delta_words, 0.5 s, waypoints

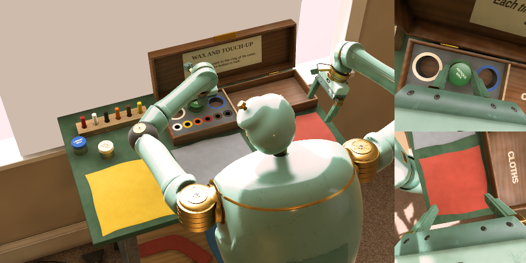R 376 1336 1406, -33 94 -11, -34 -1 94, 110. L -28 1420 1521, -14 91 39, 94 0 34, 49. Base. Camera 2272, -1 72 70, 100 2 0

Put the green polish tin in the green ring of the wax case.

R right 0 tipaway 0 L down 1 tipaway 0 open 15 B500500500
